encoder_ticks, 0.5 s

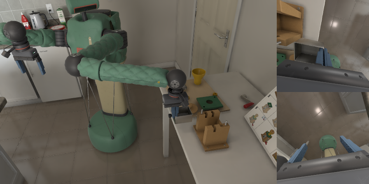R joints 113 29 -87 103 -68 98 -103, 684 0 361, 0 0 -100, 0 -100 0, 110. L joints 99 -6 93 96 82 88 112, 662 717 150, 0 0 -100, 36 -93 0, 2. Torso joints 600. Base. Camera 1396 777 824, -77 -25 -58, -25 97 -8
3330,2377,1054,3225,1276,3165,872,110,3172,1975,3101,3140,2980,3045,3319,2,600,0,0,2048

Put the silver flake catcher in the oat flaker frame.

3331,2378,1054,3227,1277,3165,873,110,3116,2035,3138,3023,3033,3004,3387,0,600,0,0,2048
